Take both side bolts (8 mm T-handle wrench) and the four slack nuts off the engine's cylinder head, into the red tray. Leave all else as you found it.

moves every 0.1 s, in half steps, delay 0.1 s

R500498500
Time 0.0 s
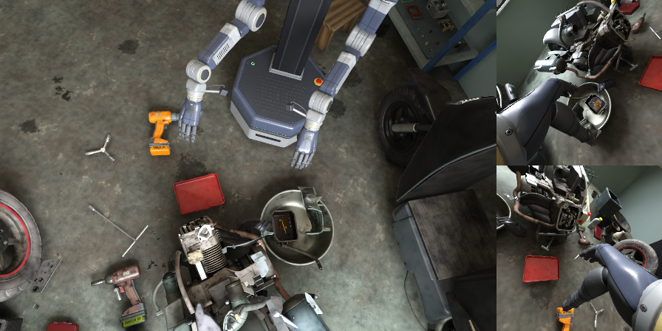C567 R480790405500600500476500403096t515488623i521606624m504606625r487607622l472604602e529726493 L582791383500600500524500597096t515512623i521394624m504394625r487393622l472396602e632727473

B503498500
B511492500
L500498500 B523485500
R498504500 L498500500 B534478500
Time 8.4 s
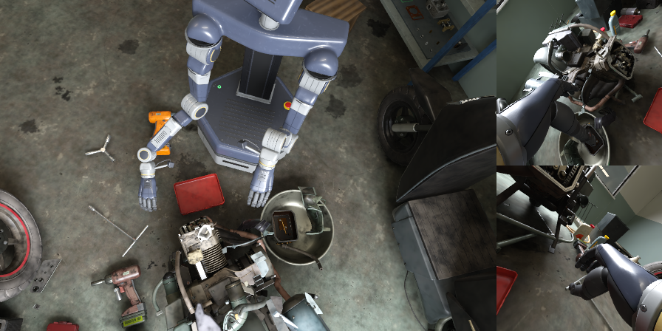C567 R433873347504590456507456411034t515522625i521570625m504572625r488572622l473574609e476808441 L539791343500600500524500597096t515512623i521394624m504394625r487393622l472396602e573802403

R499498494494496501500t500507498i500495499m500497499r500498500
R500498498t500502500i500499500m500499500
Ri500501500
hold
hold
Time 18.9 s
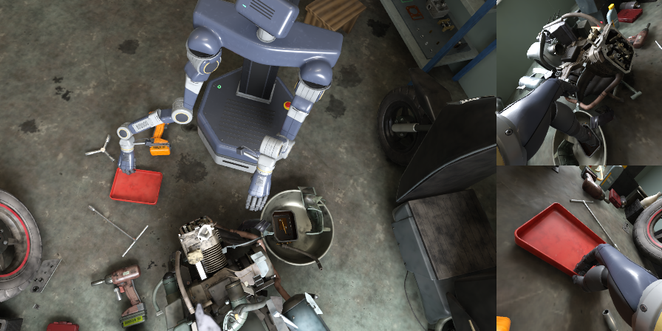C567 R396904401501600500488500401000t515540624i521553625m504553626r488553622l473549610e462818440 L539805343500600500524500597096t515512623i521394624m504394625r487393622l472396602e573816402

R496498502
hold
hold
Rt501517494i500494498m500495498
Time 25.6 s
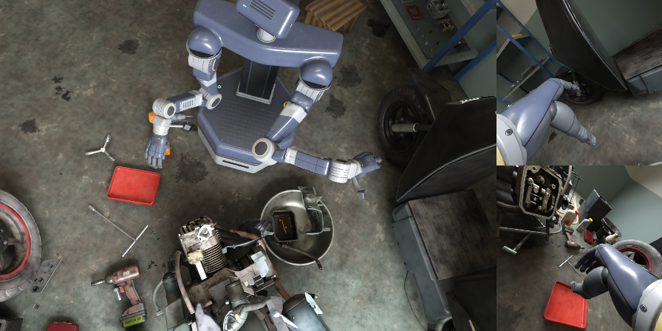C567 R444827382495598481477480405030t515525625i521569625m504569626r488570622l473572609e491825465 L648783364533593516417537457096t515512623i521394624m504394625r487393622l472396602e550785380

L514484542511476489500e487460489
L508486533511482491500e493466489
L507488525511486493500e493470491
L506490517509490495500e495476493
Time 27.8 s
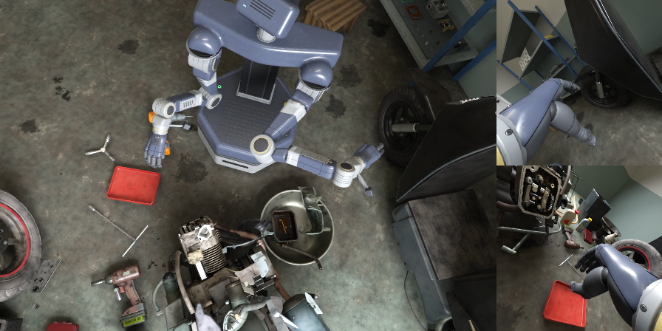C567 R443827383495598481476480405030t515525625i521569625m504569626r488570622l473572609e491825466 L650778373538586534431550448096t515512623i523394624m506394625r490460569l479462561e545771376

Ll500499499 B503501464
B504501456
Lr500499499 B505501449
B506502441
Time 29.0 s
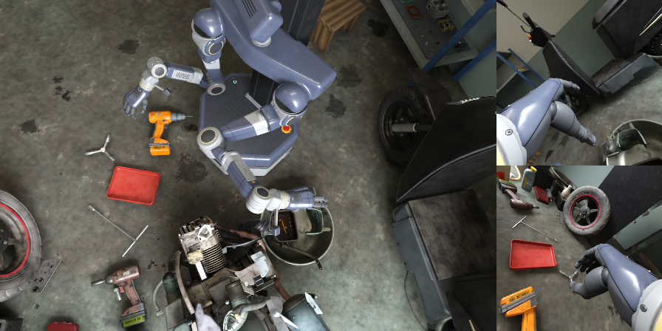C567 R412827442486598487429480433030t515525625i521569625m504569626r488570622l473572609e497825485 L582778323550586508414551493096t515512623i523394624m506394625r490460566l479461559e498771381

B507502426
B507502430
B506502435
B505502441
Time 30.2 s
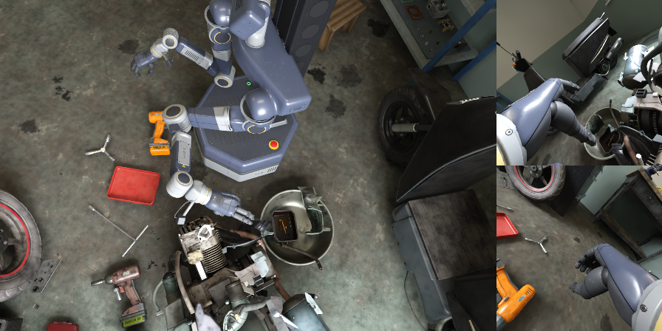C567 R413827491481598493408480468030t515525625i521569625m504569626r488570622l473572609e509825497 L520778313549586487419551529096t515512623i523394624m506394625r490460566l479461559e464771402

B514520466
B520528453
B525534443
B528539436
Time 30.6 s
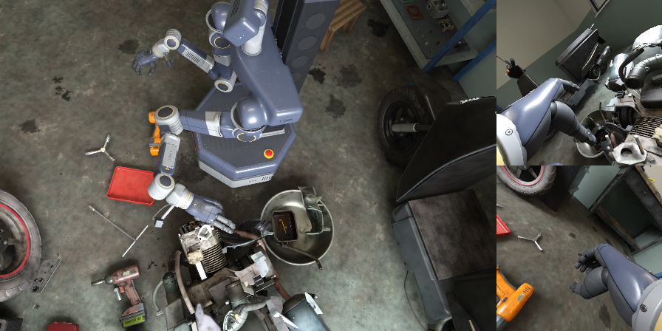C567 R415827494481598496404480478030t515525625i521569625m504569626r488570622l473572609e510825490 L501778305547586482422550538096t515512623i523394624m506394625r490460566l479461559e457771400

B531541430
B532542427
B532542427
B530541430
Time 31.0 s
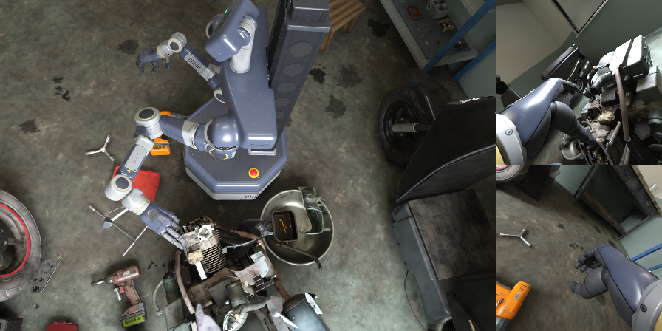C567 R418827498480598500402480499030t515525625i521569625m504569626r488570622l473572609e510825474 L462778295542586472432551554096t515512623i523394624m506394625r490460566l479461559e440771397

B528537436
B524532445
B519526455
B513519467
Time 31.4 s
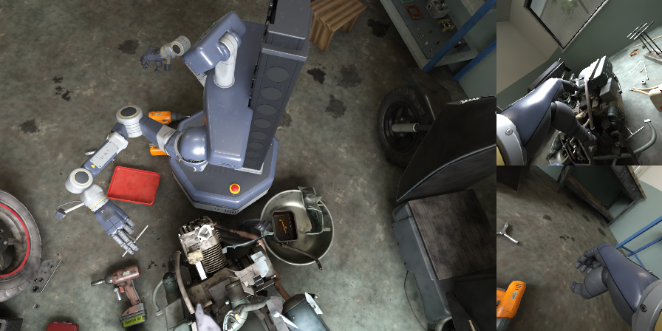C567 R422827501481598504403480517030t515525625i521569625m504569626r488570622l473572609e508825460 L427778293537586465443551565096t515512623i523394624m506394625r490460566l479461559e424771398

B507511481
hold
hold
hold
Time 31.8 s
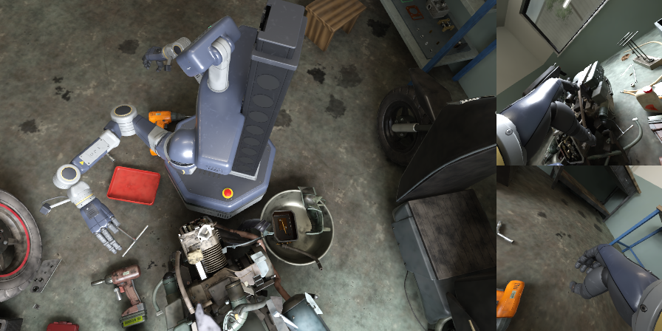C567 R423827502481598505404480522030t515525625i521569625m504569626r488570622l473572609e507825455 L418778294535586463447551568096t515512623i523394624m506394625r490460566l479461559e418771399

hold
hold
L503516488504498502500t500494501i500510501m500507500
L507536475505496507500t500488501i500515501m500512500
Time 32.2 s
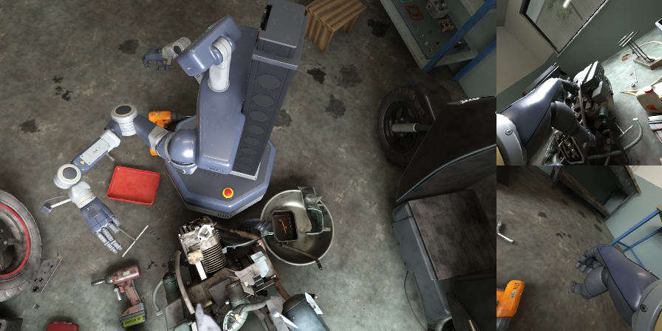C567 R423827502481598504404480522030t515525625i521569625m504569626r488570622l473572609e507825455 L418778294534586463446550568096t515512623i523395624m506394625r490460566l479461559e419771399

L509560459509492511500t500488501i501513500m500512500e480504466
L510576449513490513500t500488500i501511500m500512500e471500451
L512584443515490514500t500488500i500512500m500512500e470502444
L512586443513490513500t500487500i500512500m500512500e472504441
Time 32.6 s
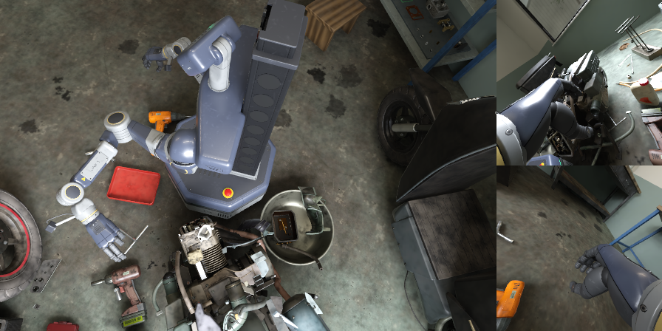C567 R423827502481598504404480522030t515525625i521569625m504569626r488570622l473572609e507824455 L420793285529592473438540568069t515496624i524414625m506411625r490460566l479461559e414772392

L512584443512490515500t500488500i500512500m500512500e475504435
L512584443514490516500t500489500i500511500m500512500e477504431
L512584443513490513500t500490500i500505500m500511500e482506428
L512584443513492513500t500492500i500504500m500505500e486508426
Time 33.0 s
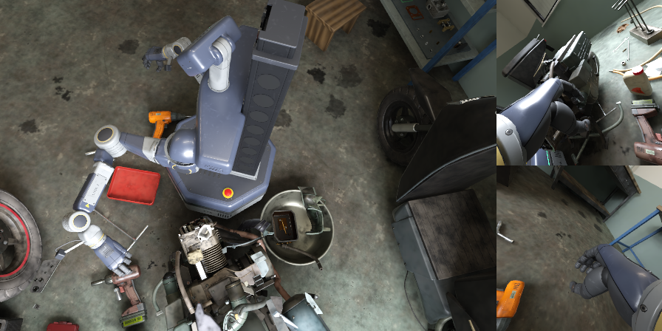C567 R423827502481598504404480522030t515525625i521569625m504569626r488570622l473572609e507825455 L422812273521596485429526566038t515481624i524429625m506426625r490460566l479461559e408773378

L514582445511492513500t500497500m500504500e492512429
L516582449509494513500t500501500i500501500m500501500e497516433
L517580454505496513500t500493499i499505499m500505499r500500498l500500499e505520440
L519578454503496510500t500498500i500501500m500501500r500500499l500500501e510526443
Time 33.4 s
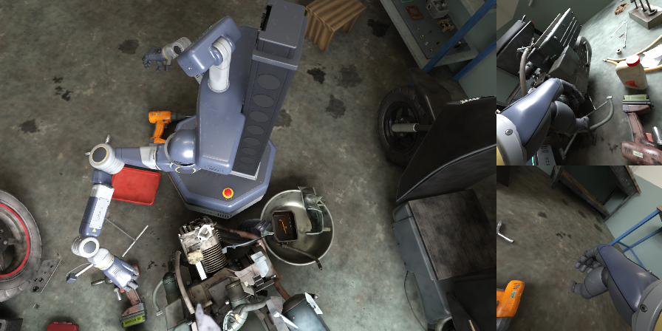C567 R423827502481598504404480522030t515525625i521569625m504569626r488570622l473572609e507825455 L425831261513599493424514563030t515477624i524431625m506431625r490460566l479461559e406775362

L521578456501498510500i500499500l500500501e514530449
L522576460497500508500r500500501e517534456
L522574464495502506500i500499500e522536464
L524572464493502505500e526540469
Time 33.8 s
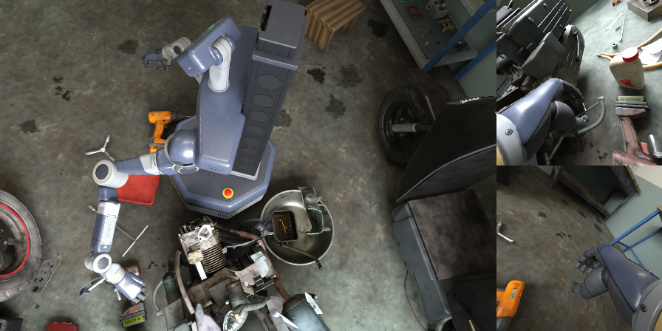C567 R423827502481598504404480522030t515525625i521569625m504569626r488570622l473572609e507825455 L429848252507600493422510562027t515474624i524432625m506432625r490460566l479461560e409782350

L526572467491502507500e527542471
L526572467491504507500e531542473
L526572467491504505500e536542470
L524570468492504503500e538540470
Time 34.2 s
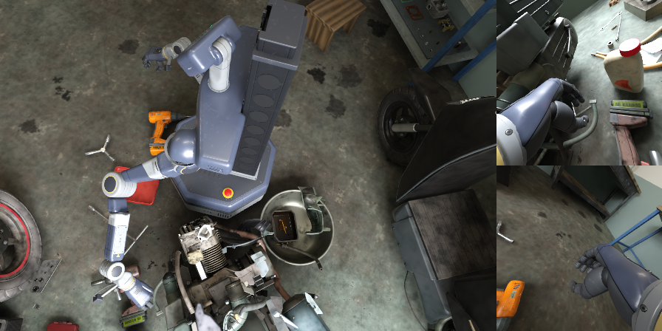C567 R423827502481598504404480522030t515525625i521569625m504569626r488570622l473572609e507825455 L435865244502599488423510564027t515474624i524432625m506432625r490460566l479461560e416790343

L519554476494504503500
L514534483496502504500
L507514493
L502504498
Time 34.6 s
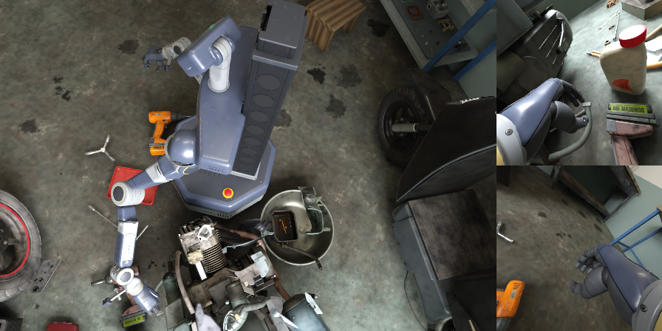C567 R423827502481598505404480522030t515525625i521569625m504569626r488570622l473572609e507825455 L438875239500599484424511565027t515474624i524432625m506432625r490460566l479461560e422797338

hold
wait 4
L500496500
hold
L500496500
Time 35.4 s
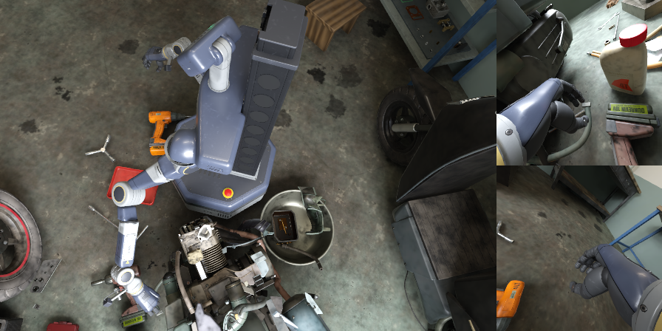C567 R423827502481598505404480522030t515525625i521569625m504569626r488570622l473572609e507825455 L438875239500599484424511565027t515474624i524432625m506432625r490460566l479461560e423798337

hold
hold
L509504507498500500500
L516510516496500498500
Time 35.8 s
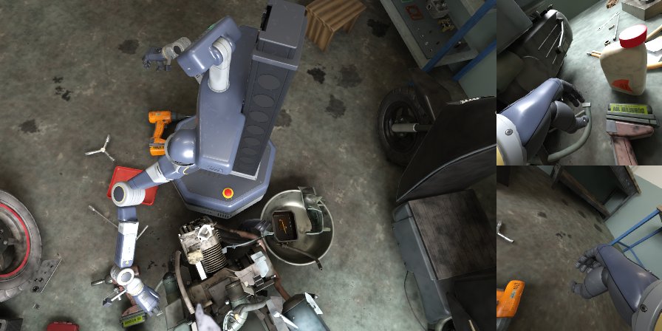C567 R423827502481598505404480522030t515525625i521569625m504569626r488570622l473572609e507825455 L438875239500599483424511565027t515474624i524432625m506432625r490460566l479461560e423797337

L525518525496500496500
L531524530496500496500
L535524532494498495500e515522532
L535524532495498493500e515522532
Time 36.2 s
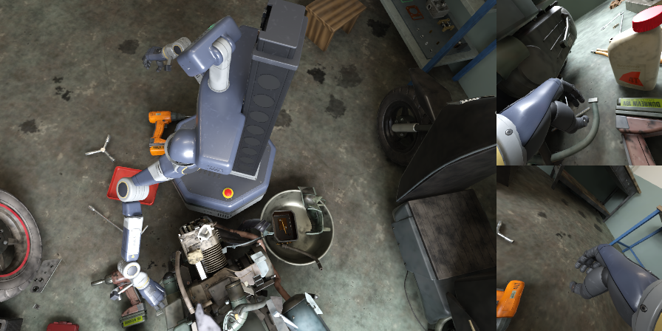C567 R423827502481598505404480522030t515525625i521569625m504569626r488570622l473572609e507825455 L444880245503598481425515564027t515474624i524432625m506432625r490460566l479461560e425802343

L537526528
L536528524501500494500
L532530516503498492500
L529534507507498493500
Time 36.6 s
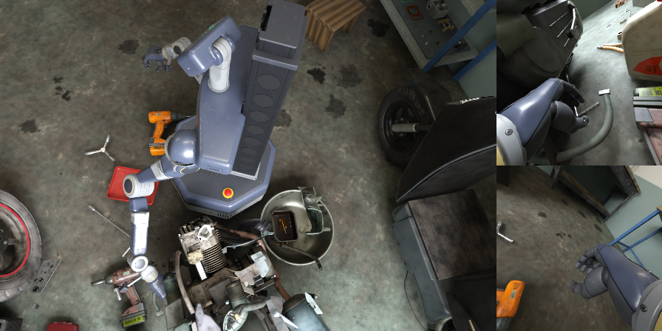C567 R423827502481598504404480522030t515525625i521569625m504569626r488570622l473572609e507825455 L452886250508598479425520563027t515474624i524432625m506432625r490460566l479461560e429807349

L530538501511498493500
L528538497511498493500
L529538495511498495500
L525536493512498497500
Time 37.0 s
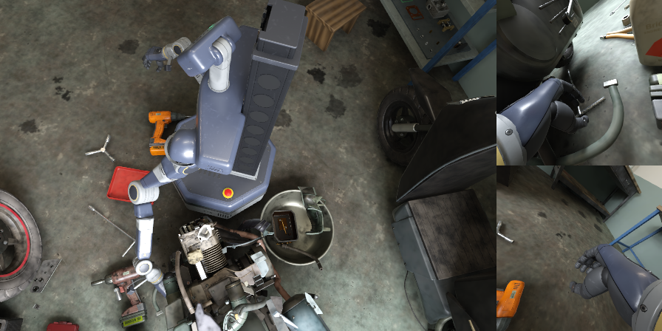C567 R423827502481598504404480522030t515525625i521569625m504569626r488570622l473572609e507825455 L459894251514598487425519563027t515474624i524432625m506432625r490460566l479461560e433809343

L520532486512496501500
L516528480511494505500
L512524479509494507500
L506520481507494507500
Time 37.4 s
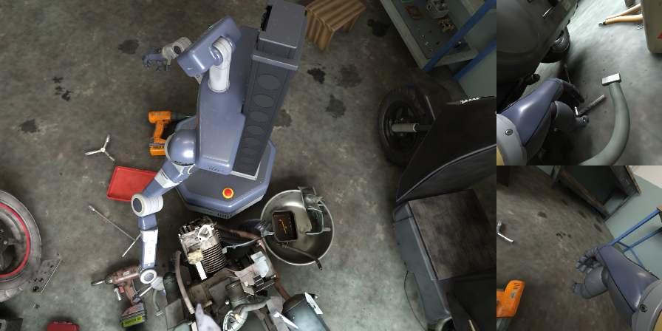C567 R423827502481598504404480522030t515525625i521569625m504569626r488570622l473572609e507825455 L463902248512599496423512562027t515474624i524432625m506432625r490460566l479461560e438809332

L502518484
L501516490502500502500
L501512494
L498506496
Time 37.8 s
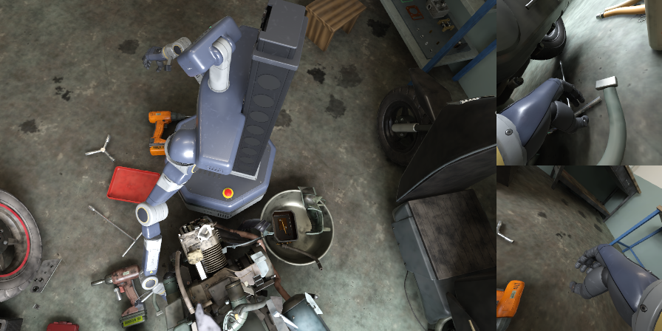C567 R423827502481598505404480522030t515525625i521569625m504569626r488570622l473572609e507825455 L463906245510600499421508561027t515474624i524432625m506432625r490460566l479461560e444808323

L498502498
hold
hold
L500500500502500502500
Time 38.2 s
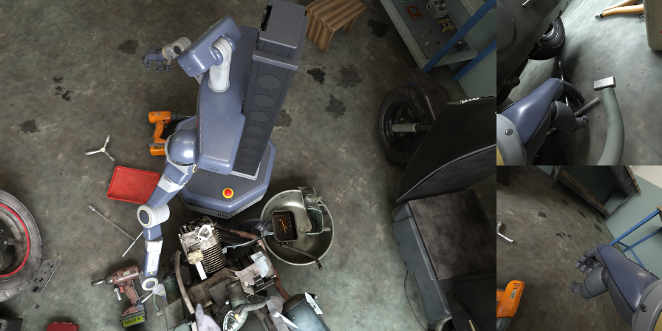C567 R423827502481598504404480522030t515525625i521569625m504569626r488570622l473572609e507825456 L463906244510600499421508561027t514474624i524432625m506432625r490460566l479461560e445808322

L500502500504500504500t501496500i500504500m500504500
L502500500502498504500t501495500m500505500
L502500500t501495500i500505500m500505500
L500500500500500500500t501495500i500505500m500505500
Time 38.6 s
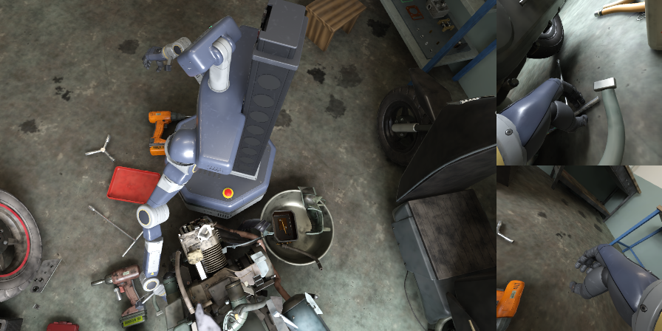C567 R423827502481598505404480522030t515525625i521569625m504569626r488570622l473572609e507825456 L463906244507600501421505561020t515471624i524435625m506436625r490460566l479461560e445807321

L500500500t501495500i500505500m500505500
Lt501495500i500505500m500505500
Lt501493500i500505500m501500500
Lt501493500i500505500
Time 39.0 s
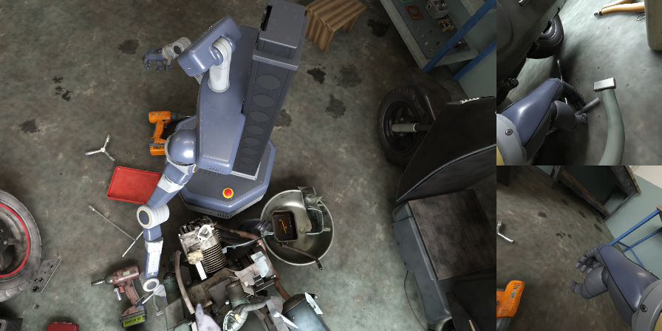C567 R423827502481598504404480522030t515525625i521569625m504569626r488570622l473572609e507825456 L463906244507600501421505561013t514469625i524441626m506441626r490460566l479461560e445807321

Lt501491499i500501500
Lt501491499
Lt502486496i499506498m499506498r500500499l500500499
Lt505466483i496519492m498516492r500500497l500500498
